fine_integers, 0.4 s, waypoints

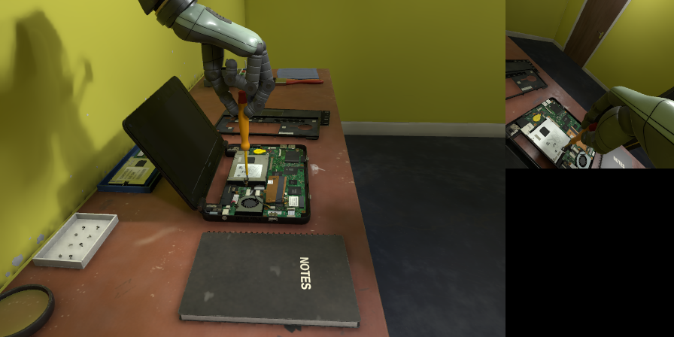R 272 479 163, 1 -7 -100, 17 -98 7, 4, tips 20 44 148, 30 66 150, 7 69 149, -14 52 67. Camera -289 379 359, 86 13 -49, 13 -99 -4
27181,47873,16294,30587,2658,102,398,1953,4418,14829,3047,6561,14982,732,6890,14947,-1354,5178,6736

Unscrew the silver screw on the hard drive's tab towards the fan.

27157,48070,16294,30587,2658,102,0,1899,5524,14495,2919,6001,14784,802,6078,14614,-1350,5143,6771
